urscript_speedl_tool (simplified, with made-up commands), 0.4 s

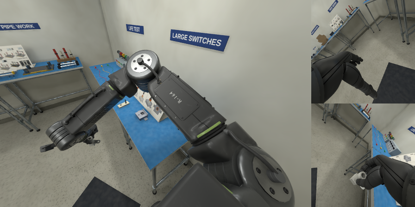R -302 438 262, 0 100 0, -34 0 94, 13, tips 13 25 104, 19 52 105, 4 51 105, -9 36 47, -18 35 43. L -529 527 -37, 0 100 0, 62 0 -79, 81, tips 13 10 103, 18 -89 104, 3 -89 105, -11 -90 102, -24 -88 86. Base. Head -38 40. Camera 560, 0 64 77, 100 0 0

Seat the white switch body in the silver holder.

right: speedl(in_tool([-0.033, -0.016, -0.018, -0.02, 0.03, 0.00]), a=5)
right: rq_move(254)
right: set_thumb([0.000, 0.000, 0.000])
right: set_index([0.000, 0.000, 0.000])
right: set_middle([0.000, 0.000, 0.000])
right: set_ring([0.000, 0.000, 0.000])
right: set_little([0.000, 0.000, 0.000])
left: speedl(in_tool([0.023, 0.026, -0.026, 0.02, -0.02, 0.00]), a=5)
left: rq_move(0)
left: set_thumb([0.000, 0.000, 0.000])
left: set_index([0.000, 0.000, 0.000])
left: set_middle([0.000, 0.000, 0.000])
left: set_ring([0.000, 0.000, 0.000])
left: set_little([0.000, 0.000, 0.000])
set_base([0.090, 0.189, -0.529])
set_head([0.00, 0.00])
